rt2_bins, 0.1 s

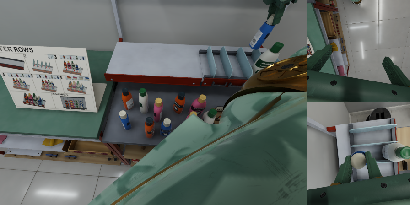R 213 -780 1188, -25 -33 -91, -79 62 -1, 29. L 325 379 1350, 1 1 -100, -43 90 0, 110. Base. Head -41 56. Camera 91 -47 1456, 42 -36 -83, -66 -75 0

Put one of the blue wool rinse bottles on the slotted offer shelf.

0 119 128 128 128 128 104 254 128 128 128 128 128 128 0 128 128 128 128 128
